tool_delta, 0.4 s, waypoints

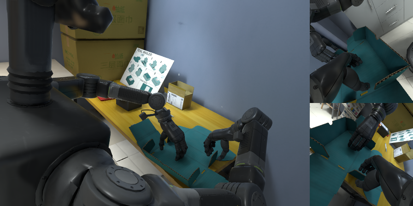R 288 501 608, 3 100 -3, -75 5 66, 29, tips 15 25 124, 21 69 125, 4 69 125, -12 70 122, -28 72 109. L 114 532 642, 1 100 1, -75 0 66, 69, tips 15 -5 125, 21 -89 125, 4 -89 125, -12 -90 121, -28 -91 109. Base. Camera 549, 4 43 90, 100 -10 0

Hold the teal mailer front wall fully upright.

R489502516504522498500t500500500i500499500m500500500r500500500l500500500 L504498459495503490527t500515499i500489501m499483499r500486500l500488495 B500500499
